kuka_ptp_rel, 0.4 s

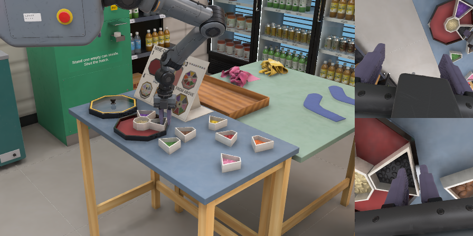R joints 33 68 -83 102 -45 -28 -56, 275 -379 897, 0 0 -100, -22 -98 0, 22. L joints 129 -2 -109 116 -55 26 -151, 314 -63 1288, 0 0 -100, 0 -100 0, 94. Torso joints 655. Base. Camera -1350 -278 1674, 90 -9 -42, -10 -100 0

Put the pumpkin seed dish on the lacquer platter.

R: PTP_REL {A1 -0.33, A2 5.36, A3 2.46, A4 8.93, A5 -3.52, A6 -1.71, A7 14.71}
R: GRIP(22.9)
L: PTP_REL {A1 0.00, A2 0.02, A3 0.02, A4 0.06, A5 0.00, A6 0.00, A7 0.04}
